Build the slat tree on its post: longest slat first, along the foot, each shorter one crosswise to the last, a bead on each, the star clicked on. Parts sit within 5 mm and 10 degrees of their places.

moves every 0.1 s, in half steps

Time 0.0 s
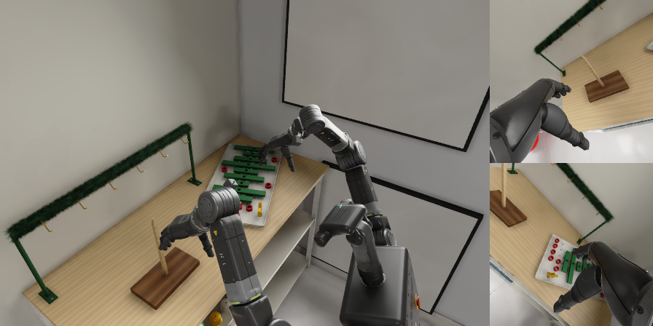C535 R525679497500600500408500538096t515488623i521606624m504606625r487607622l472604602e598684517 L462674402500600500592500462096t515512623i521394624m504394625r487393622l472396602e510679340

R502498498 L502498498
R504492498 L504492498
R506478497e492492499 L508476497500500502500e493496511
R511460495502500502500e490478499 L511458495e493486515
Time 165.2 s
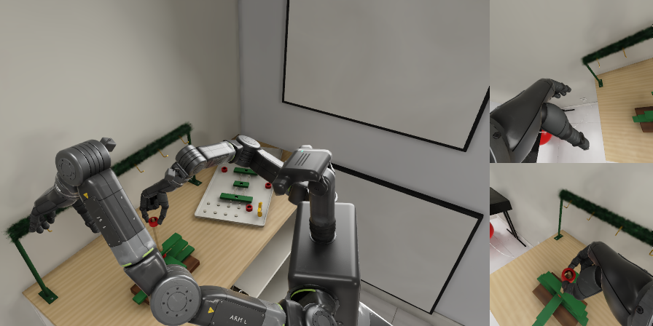C535 R427686439490590458403500524014t514526624i515565625m507545563r490543556l478542551e497674514 L401638386500600500598500479096t515512623i521394624m504394625r487393622l472396602e464649350

R504542498
R502566500
R502576500
R502584500e505542513
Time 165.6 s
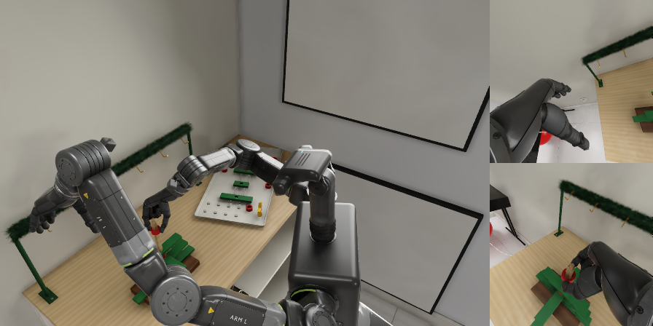C535 R427695439490590458403500524014t514526624i515565625m507545563r490543556l478542551e498680516 L401638386500600500598500479096t515512623i521394624m504394625r487393622l472396602e464649350

R502584500e507540513
R502576500e505534509
R502564500
R502544500t502512498
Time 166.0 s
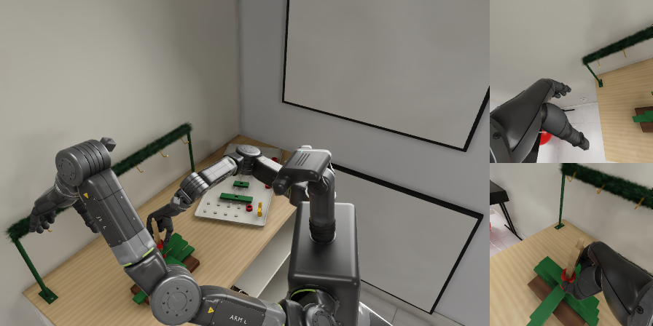C535 R427713439490590458403500524014t514526624i515565625m507545563r490543556l478542551e499687518 L401637386500600500598500479096t515512623i521394624m504394625r487393622l472396602e464649350

R502528500t502509498i501491498
R502512498t500503499i500497499
Rt499500500i500501500
R502498498t499499500i500501500
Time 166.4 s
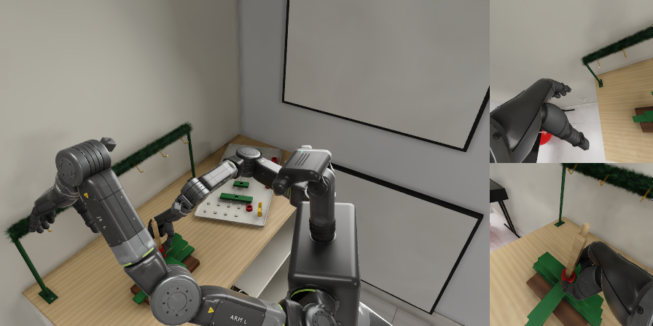C535 R427717439490590458403500524015t515525624i515566625m507545563r490543556l478542551e499690518 L401637386500600500598500479096t515512623i521394624m504394625r487393622l472396602e464649350

Rt499498500i500502500
Rt500498500i500502500
Rt500496500i500505500m500500502r500499501l500499501
Rt500497500m500499505r500499502
Rm500498507r500498506l501498505
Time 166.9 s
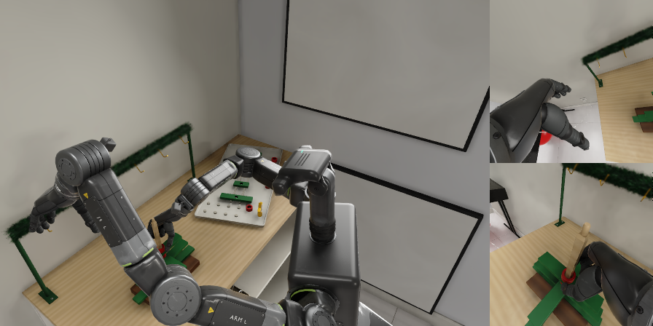C535 R427717439490590458403500524021t514522624i515572626m507544565r490542557l478541551e499690518 L401638386500600500598500479096t515512623i521394624m504394625r487393622l472396602e464649350

Rm500499507r500499504l501499504
Rt501500500m500500506r500499507l501498504
Rr500499505l500499504
Rl500500504
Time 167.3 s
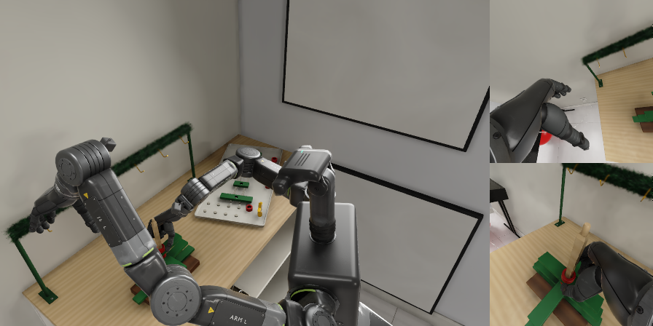C535 R427717439490590458403500524022t515521624i515573626m507543573r490541564l479539557e499690518 L401638386500600500598500479096t515512623i521394624m504394625r487393622l472396602e464649350

Rr500500502
Rr500500501
hold
R503490506
R506480519
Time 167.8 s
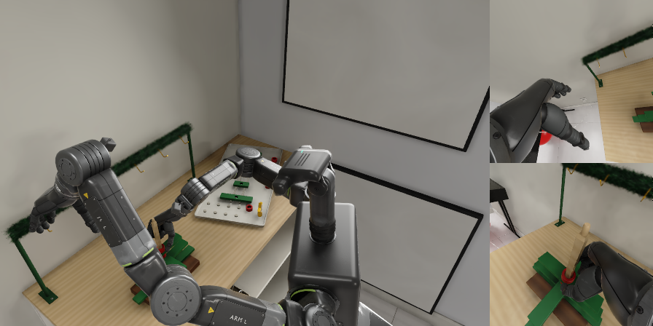C535 R427717439490590458403500524022t515521624i515573626m507543574r490540566l478539559e499690518 L401638386500600500598500479096t515512623i521394624m504394625r487393622l472396602e464649350

R515466538500504500500
R523460556500508500500
R535466576502518500500
R544484588500528500500
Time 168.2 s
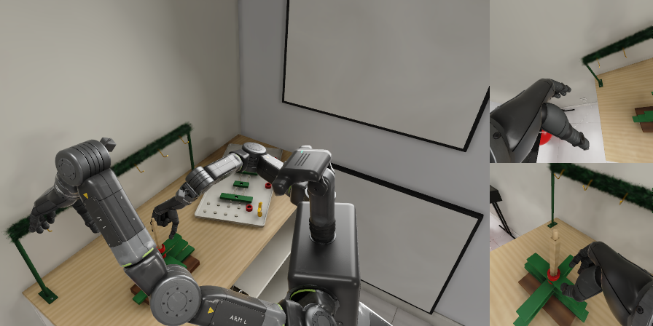C535 R431710449487590459404500530022t515521624i515573626m507543574r490540566l478539559e506687524 L401637386500600500598500479096t515512623i521394624m504394625r487393622l472396602e464649350

R551498595500536500500e568496549
R554510593500540498500e568498545
R552516587502540498500e565500538
R550520583502540498500e563504534
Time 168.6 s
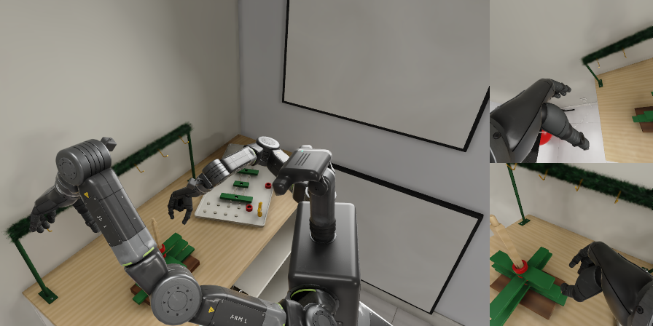C535 R440711467478590463415500552022t515521624i515573626m507543574r490540566l478539559e519687533 L401637386500600500598500479096t515512623i521394624m504394625r487393622l472396602e464649350

R551522581502540500500
R551522579500540500500
R551524579500542500500
R551524579500542498500
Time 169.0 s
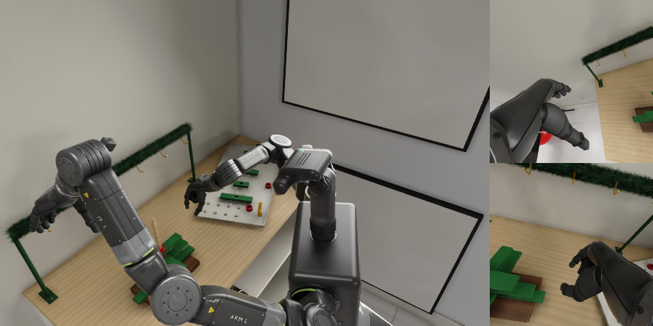C535 R449716483468590471432500574022t515521624i515573626m507543574r490540566l478539559e532689539 L401637386500600500598500479096t515512623i521394624m504394625r487393622l472396602e463649350

R549524577502540498500
R549524579502540498500
R549524577500540500500
R549524577500540500500
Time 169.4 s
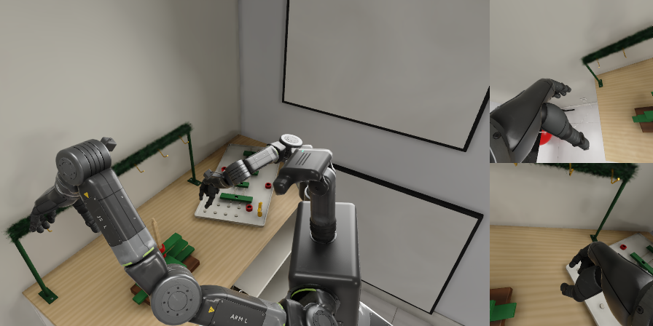C535 R459721499462590481455500589022t515521624i515573626m507543574r490540566l478539559e543691542 L401637386500600500598500479096t515512623i521394624m504394625r487393622l472396602e464649350

R549524575500540500500
R551524575502540498500
R551524573502542498500
R553528573500542498500
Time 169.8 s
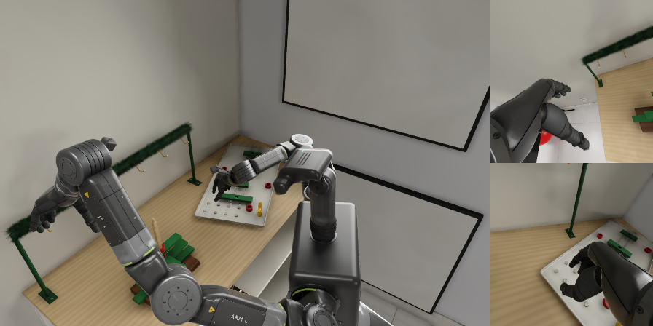C535 R468726515459591492480500598022t515521624i515573626m507543574r490540566l478539559e554691543 L401637387500600500598500479096t515512623i521394624m504394625r487393622l472396602e464649350

R556530571500540500500
R560534570500540500500
R560538564502538500500
R557544556502536498500
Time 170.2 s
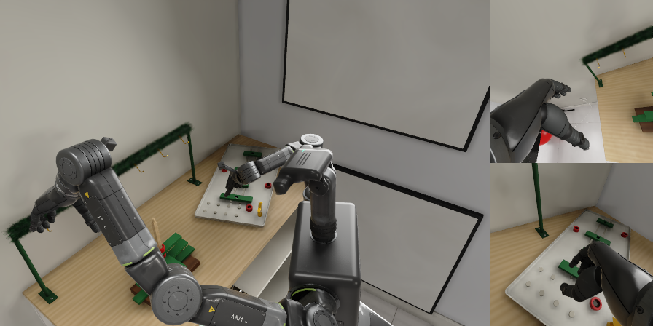C535 R479733529458591503507500600022t515521624i515573626m507543574r490540566l478539559e565691543 L401637387500600500598500479096t515512623i521394624m504394625r487393622l472396602e464649350

R548546543500528498500
R535542529500520500500
R521528516500512500500
hold
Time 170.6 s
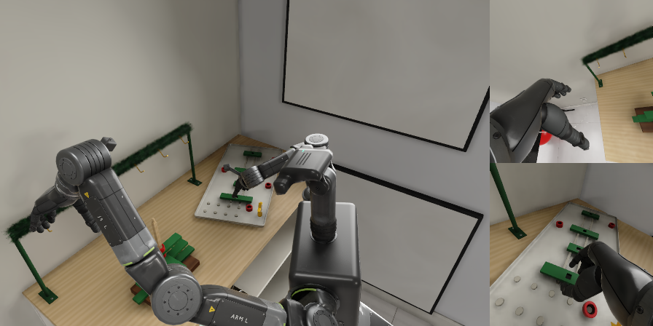C535 R486741536459591509521500598022t515521624i515573626m507543574r490540566l478539559e570691542 L401637387500600500598500479096t515512623i521394624m504394625r487393622l472396602e463649350

hold
hold
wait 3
R500496496
hold
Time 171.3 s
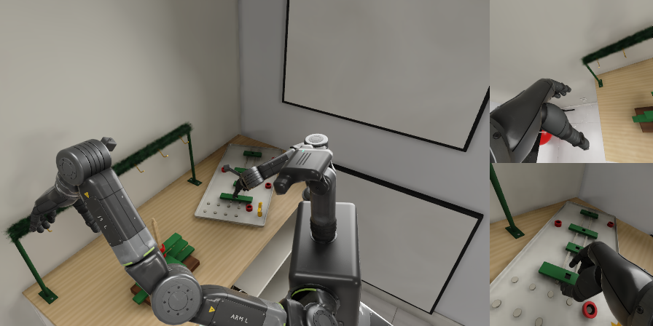C535 R486742536459591509522500598022t515521624i515573626m507543574r490540566l478539559e570691542 L401637387500600500598500479096t515512623i521394624m504394625r487393622l472396602e463649350

hold
hold
R501510508
R504522516
R504534516
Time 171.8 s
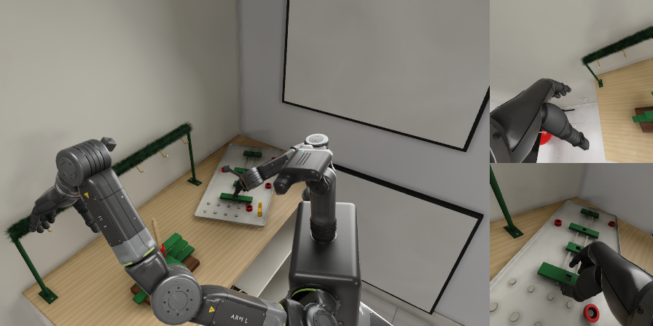C535 R487745538459591509522500598022t515521624i515573626m507543574r490540566l478539559e570691542 L401638386500600500598500479096t515512623i521394624m504394625r487393622l472396602e463649350

R503536506
R502530498
R502522496
hold
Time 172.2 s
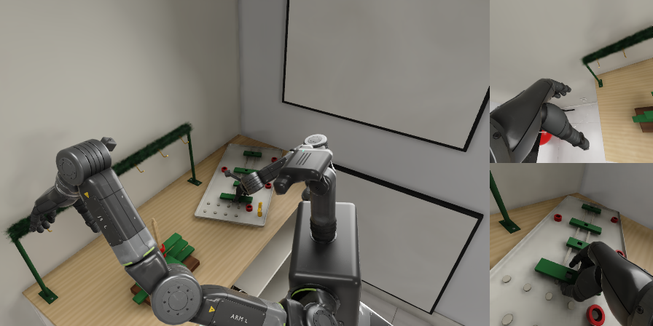C535 R487751539459591509522500598022t515521624i515573626m507543574r490540566l478539559e570692542 L401638387500600500598500479096t515512623i521394624m504394625r487393622l472396602e463649350

R500504498
R500498498
Rt500505500i500494500
hold
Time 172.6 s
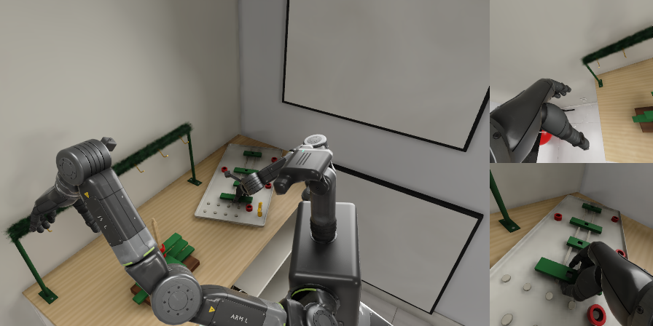C535 R487751539459591509522500598018t515523624i515570626m507543574r490540566l478539559e570692542 L401637387500600500598500479096t515512623i521394624m504394625r487393622l472396602e463649350

Rt500505500i500494500
Rt500504500i500494500
Rt500504499i500494499
Rt501512497i502487496m500500498r500500498l501500498
Rt501520494i503480493m500500497r500500497
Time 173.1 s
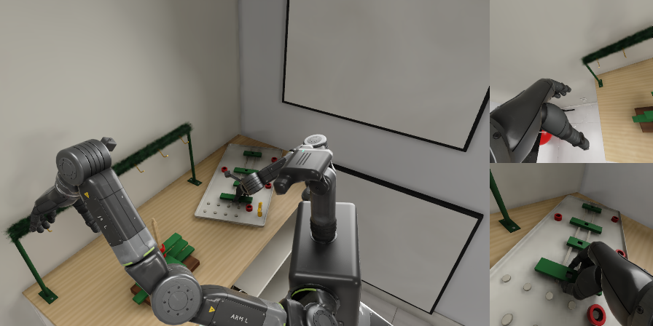C535 R487751539459591509522500598015t515525625i515566626m507543574r490540566l478539559e570692542 L401637386500600500598500479096t515512623i521394624m504394625r487393622l472396602e463649350

Rt502522494i504480493m500500497l501500497
Rt502523493i503479493m500500497r500500497
Rt502522493m500500497r500500497l501500498
Rm500500497r500500497l500500498
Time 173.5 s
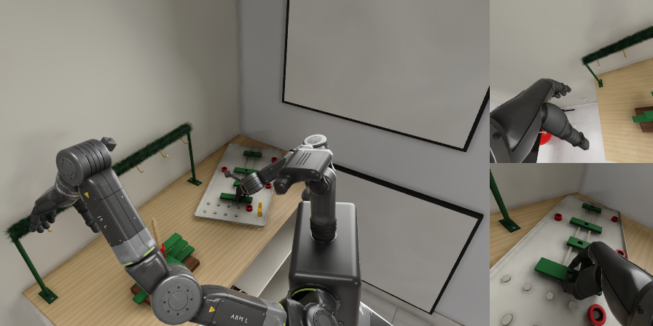C535 R487751539459591509522500598013t515526624i515565625m507544569r490540562l479539556e570692542 L401637387500600500598500479096t515512623i521394624m504394625r487393622l472396602e463649350

Rm500500497r500500497l500500498
hold
R502494498m500500497r500501497l500501498
R502478498
R500458496502498500500
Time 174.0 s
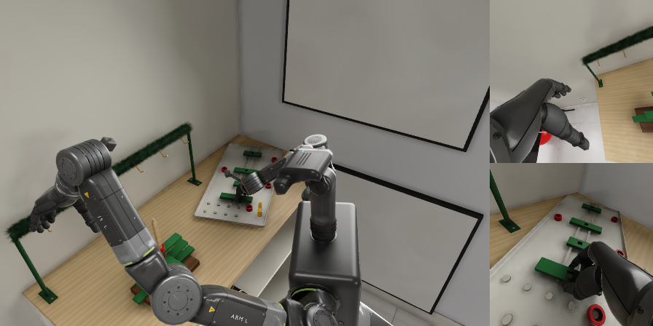C535 R487750539459591509522500598013t515527624i515566625m507544565r490541558l479540553e570691542 L401638387500600500598500479096t515512623i521394624m504394625r487393622l472396602e463649350

R489434487502488500500m500501498r499501498l500501498
R476420474500474500500
R462414456500458500500
R453418443500448500500r500502499
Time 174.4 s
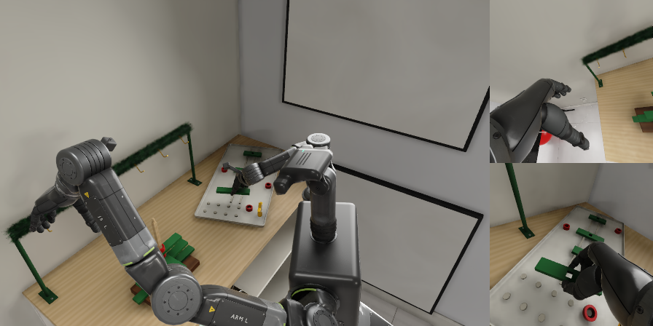C535 R484739536459591505511500599013t515527624i515566625m507545563r490542556l478541551e571690542 L401637387500600500598500479096t515512623i521394624m504394625r487393622l472396602e464649350

R450426437500442500500
R450432433500440500500
R454438429500440500500
R457440428500440500500
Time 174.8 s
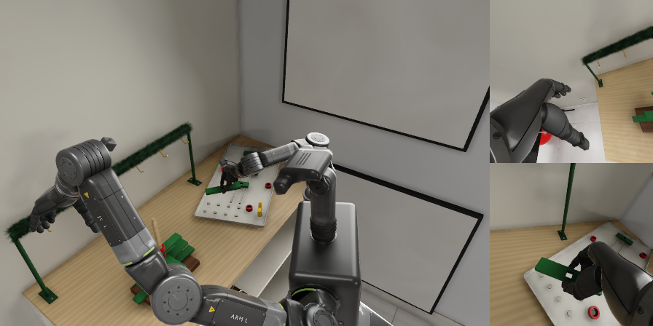C535 R473724521461591487469500595013t515527624i515566625m507545563r490543556l478541551e568690542 L401638386500600500598500479096t515512623i521394624m504394625r487393622l472396602e463649350

R457440426500438500500
R457440426500440502500e466490503
R457442424498440502500e457484504
R457442424500440500500e450486501
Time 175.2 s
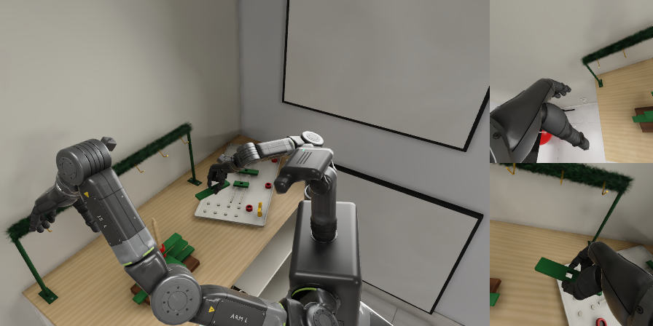C535 R464713507469591473434500575013t515527624i515566625m507545563r490543556l478541551e561688543 L401637387500600500598500479096t515512623i521394624m504394625r487393622l472396602e463648349

R459444424500440500500
R457440424500440500500
R457442424500440500500
R457442422500440500500
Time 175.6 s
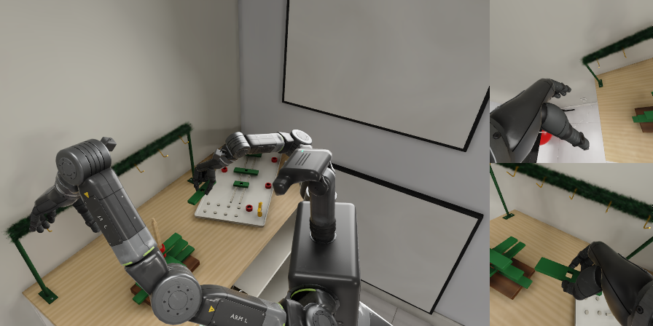C535 R456702492483591463410500543013t515527624i515566625m507545563r490543556l478541551e548686542 L401637387500600500598500479096t515512623i521394624m504394625r487393622l472396602e464649350

R457444422500440500500
R457442422500440500500
R457442422500440500500
R457444420500440500500
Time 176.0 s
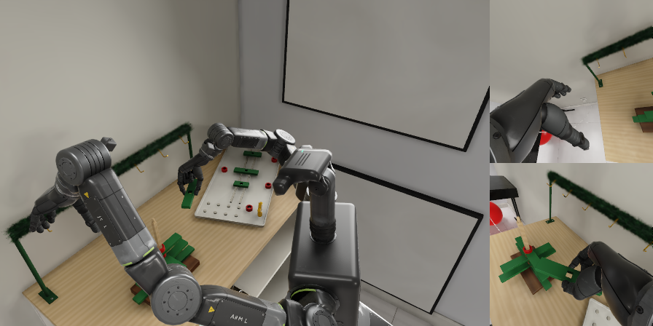C535 R448691477500591460400501504013t515527624i515566625m507545563r490543556l478541551e530683538 L401638386500600500598500479096t515512623i521394624m504394625r487393622l472396602e464649350

R457444420500440502500e402472451
R456444417500440502500
R455446419500442500500
R456452417500442500500
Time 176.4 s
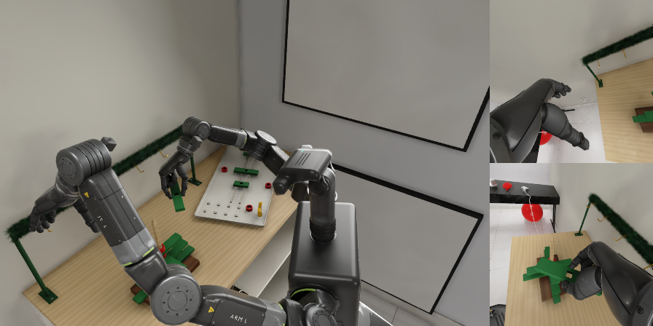C535 R440681462516591463407501464013t515527624i515566625m507545563r490543556l478541551e511678527 L401637386500600500598500479096t515512623i521394624m504394625r487393622l472396602e464649350

R456458417500440500500
R458468416500440502500
R459488420500444502500
R463508426500452502500
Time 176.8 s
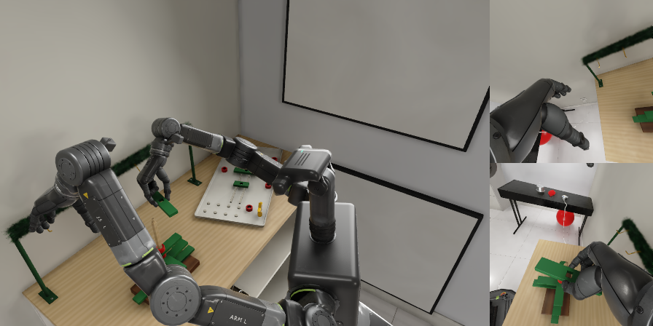C535 R432675447529591471428501431013t515527624i515566625m507545563r490543556l478541551e493673507 L401638386500600500598500479096t515512623i521394624m504394625r487393622l472396602e463649350

R469522441500462500500
R480524458500472500500
R490516479
hold
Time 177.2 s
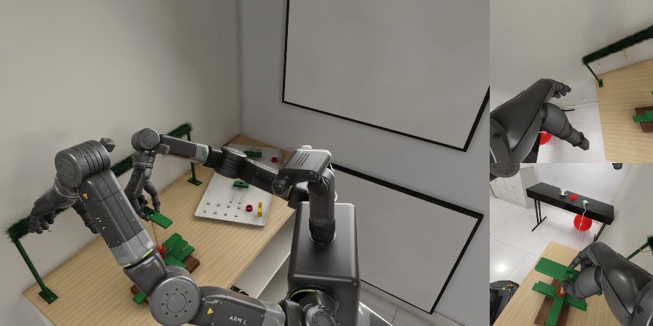C535 R427680438534591478443501418013t515527624i515566625m507545563r490543556l478541551e485673494 L401638386500600500598500479096t515512623i521394624m504394625r487393622l472396602e464649350

hold
hold
hold
hold
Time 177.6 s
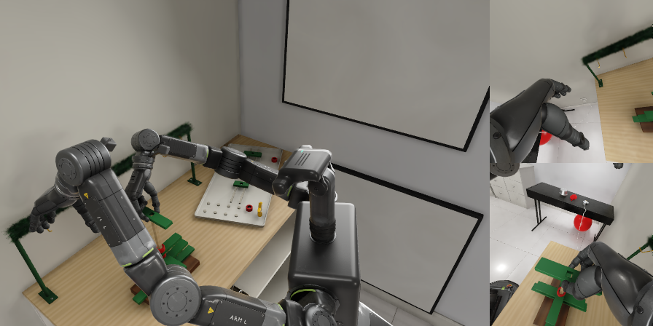C535 R427680438534591478443501418013t515527624i515566625m507545563r490543556l478541551e485673494 L401637386500600500598500479096t515512623i521394624m504394625r487393622l472396602e464649350

hold
R504498502
hold
hold
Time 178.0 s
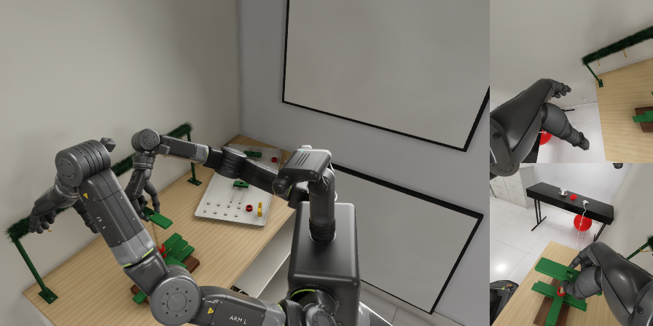C535 R427680438534591478443501418013t515527624i515566625m507545563r490543556l478541551e485673495 L401637386500600500598500479096t515512623i521394624m504394625r487393622l472396602e464649350

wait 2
R504502500500498500500
R504504502498498502500
R504508502
R504510502
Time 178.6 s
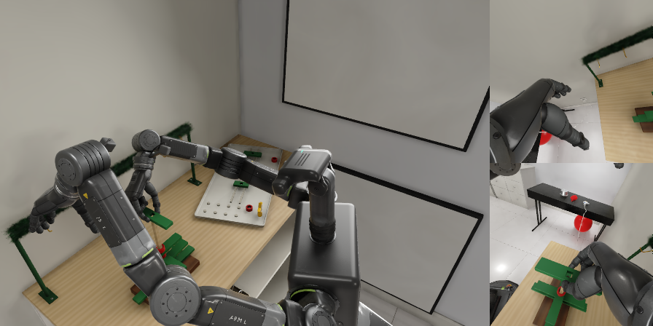C535 R427680438534591477444500417013t515527624i515566625m507545563r490543556l478541551e485674495 L401638386500600500598500479096t515512623i521394624m504394625r487393622l472396602e464649350

R504512500
R502510498
R502510498e502500504
R502510500
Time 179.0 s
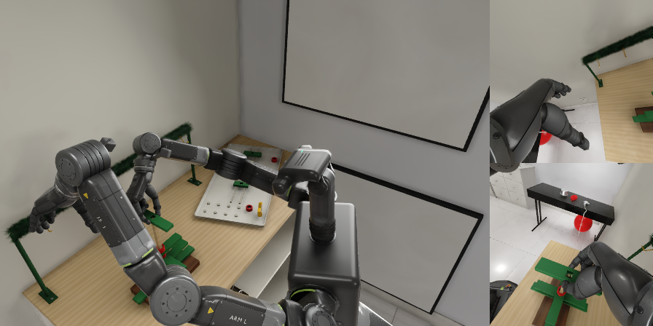C535 R427683438534591477444500417013t515527624i515566625m507545563r490543556l478541551e486676497 L401638386500600500598500479096t515512623i521394624m504394625r487393622l472396602e464649350

R504510500
R504510500
R504510500
R502510500
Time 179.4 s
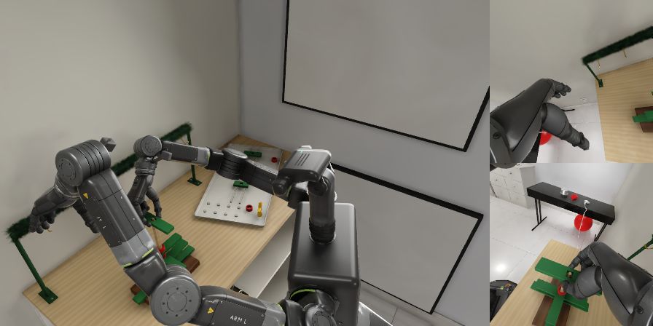C535 R427686438533591477444500417013t515527624i515566625m507545563r490543556l478541551e486677498 L401637386500600500598500479096t515512623i521394624m504394625r487393622l472396602e464649350

R502510500
hold
Rt501521494
hold
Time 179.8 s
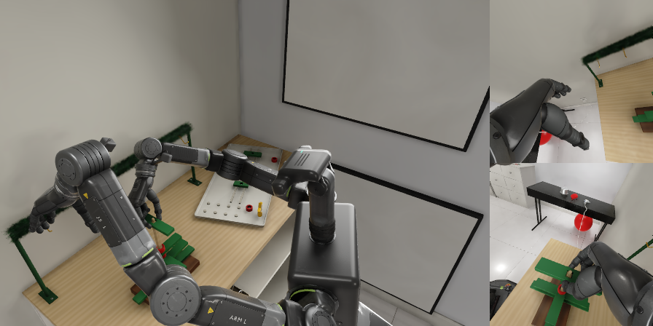C535 R427687438534591477444500417013t515527624i515566625m507545563r490543556l478541551e486678498 L401638386500600500598500479096t515512623i521394624m504394625r487393622l472396602e464649350

hold
hold
R502522500
R502550498
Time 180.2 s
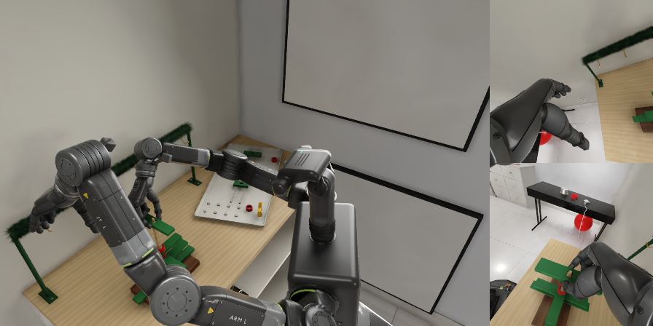C535 R427688438533591477444500417013t515527624i515566625m507545563r490543556l478541551e486679499 L401637386500600500598500479096t515512623i521394624m504394625r487393622l472396602e464649350

R502582500
R502592502
R502592502
R502578500e507540513
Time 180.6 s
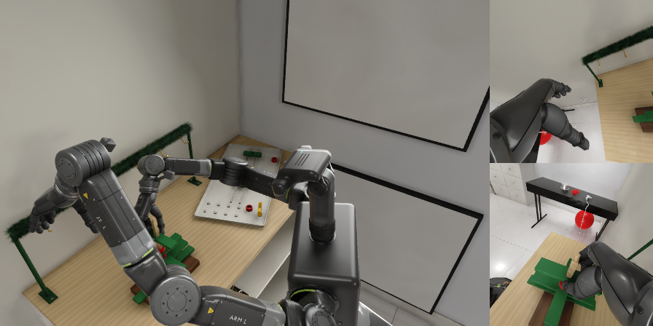C535 R427705438534591477444500417013t515527624i515566625m507545563r490543556l478541551e487689502 L401638386500600500598500479096t515512623i521394624m504394625r487393622l472396602e464649350

R502556500
R502534500t501516496i503483495
R502516500t500506499i501494499
Rt500499500i500501500
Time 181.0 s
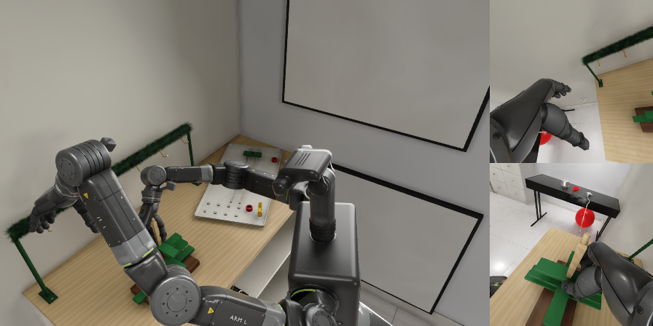C535 R427714438533591477444500417014t515526624i515566626m507545563r490543556l478541551e488693504 L401637386500600500598500479096t515512623i521394624m504394625r487393622l472396602e464649350

Rt500499500i500501500
Rt500498500i500502500
Rt500498500i500502500
Rt500495500i500506500m500500502r500499501l500499501
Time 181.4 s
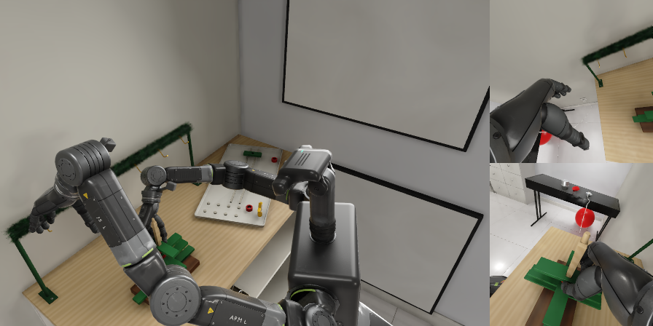C535 R427714438534591477444500417018t515524624i515569626m507545563r490543556l478541551e488694504 L401638386500600500598500479096t515512623i521394624m504394625r487393622l472396602e463649350

Rt500496500i500505500m500499506r500499502l501498503
Rt500498500i500503500m499498507r500498506l501498505
Rm499499507r500499504
Rm499500505r500497504
